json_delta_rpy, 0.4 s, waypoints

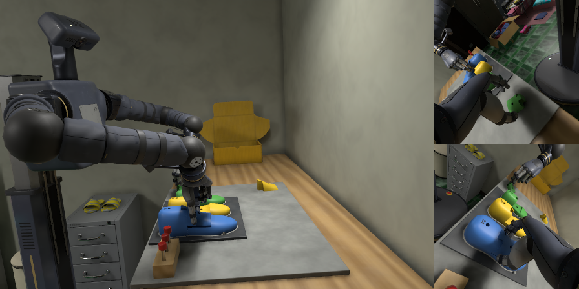R 463 -194 68, 2 1 -100, -9 100 1, 48, tips 14 15 124, 24 78 125, 7 77 125, -10 43 56, -22 41 51. L 374 140 71, 0 0 -100, 25 97 0, 57, tips 15 -11 125, 24 -83 126, 6 -83 126, -10 -40 66, -22 -39 59. Camera 608 -1006 402, -8 98 -17, 100 7 -6

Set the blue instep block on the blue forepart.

{"right": {"position": {"x": 0.3, "y": 0.2, "z": -6.0}, "grip": 0.35, "thumb": {"thumb_x": 2.7, "thumb_y": 36.1, "thumb_z": -10.7}, "index": {"index_x": -2.0, "index_y": -19.9, "index_z": -4.0}, "middle": {"middle_x": -1.5, "middle_y": -18.3, "middle_z": -5.3}, "ring": {"ring_x": -0.1, "ring_y": -0.6, "ring_z": 0.2}, "little": {"little_x": 0.7, "little_y": -0.8, "little_z": 0.5}}, "left": {"position": {"x": -0.1, "y": 0.0, "z": 0.1}, "thumb": {"thumb_x": 0.1, "thumb_y": 0.1, "thumb_z": 0.0}, "index": {"index_x": 0.0, "index_y": 0.2, "index_z": 0.0}, "middle": {"middle_x": 0.0, "middle_y": -0.2, "middle_z": 0.0}, "ring": {"ring_x": 0.0, "ring_y": 0.0, "ring_z": 0.1}, "little": {"little_x": 0.2, "little_y": -0.1, "little_z": 0.0}}}
